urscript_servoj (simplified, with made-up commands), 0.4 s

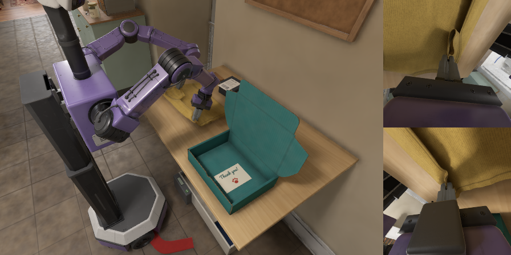R joints 129 5 22 88 7 -80 -17, 470 -143 35, -38 0 -93, 82 -46 -33, 4. L joints 111 13 49 66 106 109 -80, 519 109 65, -43 1 -90, -89 -15 42, 4. Torso joints 718. Base. Camera 18 -839 795, 37 60 -71, 85 -53 0
right: servoj([2.2549, 0.0900, 0.3793, 1.5349, 0.1183, -1.3922, -0.2883])
right: rq_move(245)
left: servoj([1.9371, 0.2214, 0.8574, 1.1516, 1.8528, 1.8961, -1.3997])
left: rq_move(244)
set_torso([0.718])
set_base([0.000, 0.000, 0.0000])

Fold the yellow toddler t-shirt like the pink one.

right: servoj([2.1809, 0.0299, 0.3344, 1.3968, 0.2578, -1.5414, -0.0773])
right: rq_move(254)
left: servoj([1.7650, 0.0386, 0.7657, 0.7362, 1.8243, 2.1389, -1.6272])
left: rq_move(238)
set_base([0.000, 0.000, -0.0001])
